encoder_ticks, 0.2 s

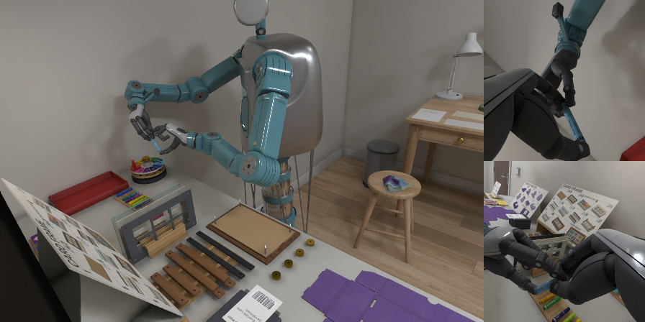R joints 63 -1 -38 56 85 -81 -30, 493 85 1064, -40 33 -85, 28 93 23, 3, tips 16 37 124, 24 55 125, 7 55 125. L joints 21 41 -60 123 -63 -46 79, 473 98 1040, 87 -14 -47, -40 33 -85, 44, tips 15 -6 124, 15 -86 126, 6 -45 63. Torso joints 381. Base. Camera 235 1212 1496, -6 -89 -46, -99 11 -8
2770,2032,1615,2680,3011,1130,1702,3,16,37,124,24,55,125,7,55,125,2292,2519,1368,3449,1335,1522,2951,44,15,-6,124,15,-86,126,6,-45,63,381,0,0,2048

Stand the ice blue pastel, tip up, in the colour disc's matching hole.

2774,2029,1616,2667,3012,1129,1694,0,16,46,122,23,51,124,6,50,123,2295,2516,1368,3442,1335,1525,2952,43,15,-5,124,15,-87,126,6,-45,63,381,0,0,2048
